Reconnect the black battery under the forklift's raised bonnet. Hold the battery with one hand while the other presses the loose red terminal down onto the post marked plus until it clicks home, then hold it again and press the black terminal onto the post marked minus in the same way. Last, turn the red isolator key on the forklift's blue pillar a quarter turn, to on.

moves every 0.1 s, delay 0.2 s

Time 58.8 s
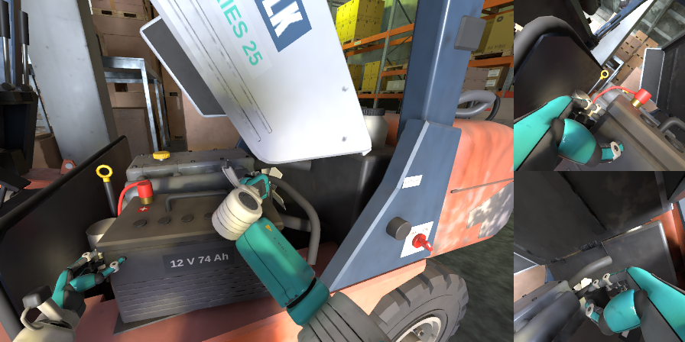C520 R494543359458517589589487544014t510522578i515539584m499553584r491571580l481568568e526566289 L440562317547491588588499453036t511493582i514448583m503446582r492448580l482454572e435586232 E480520

Rt505508498i499495498
Rt507509498i499497499
Rt507509497i499499500m501494499
Rt505509497
R501501501t502508497
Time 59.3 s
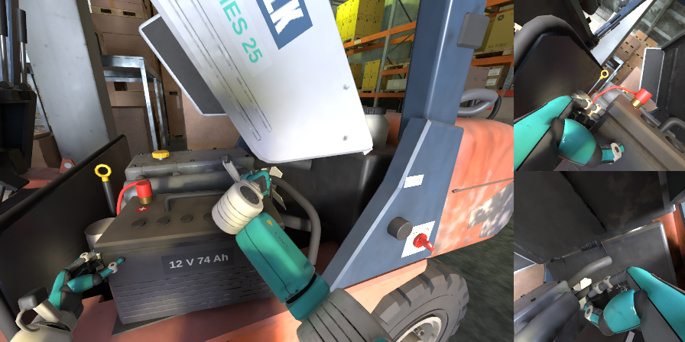C520 R495542359458519589589488544013t510520579i512535582m498550584r491571580l481568568e526564288 L440561316547491588588499452037t511494582i514449583m503447582r492448580l482454572e435585230 E480520

R500500499
R499500496
R499499495
R499498495
R499496496t497504498i500495498r501499500
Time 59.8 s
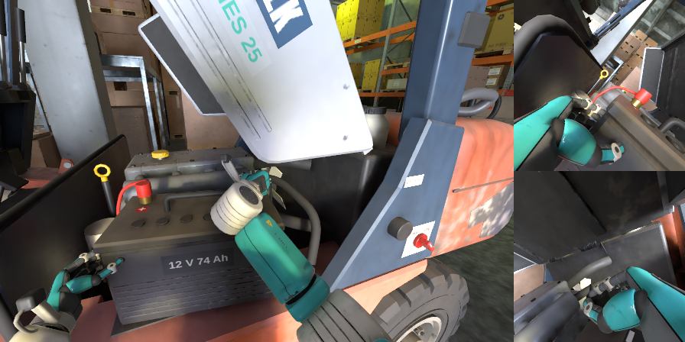C520 R495541358458519589589488544012t513522579i512536583m498552585r491571580l481568568e525565287 L440561316548491588588499452037t511494582i514449583m503447582r492448580l482454572e435585229 E480520

R500496498t494501499i500494498
Rt496503499i500496499
Rt500503499
Rt502502499
Rt503502499
